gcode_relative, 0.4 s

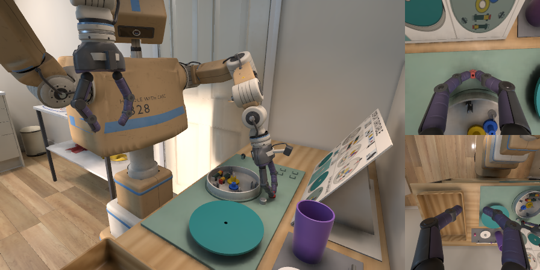R 297 -281 295, 0 0 -100, 0 100 0, 40, tips 0 -29 146, 0 28 146. L 527 86 38, 33 2 -94, 5 -100 0, 6, tips 0 13 146, 0 -10 146. Base. Camera 705 -500 410, -58 75 -32, 79 61 1

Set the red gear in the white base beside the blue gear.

T1 G91 G1 X0.0 Y0.0 Z0.0 A0.0 B0.0 C0.0 S40.1
T2 G91 G1 X-37.2 Y-18.4 Z35.8 A0.1 B0.0 C-8.2 S0.0
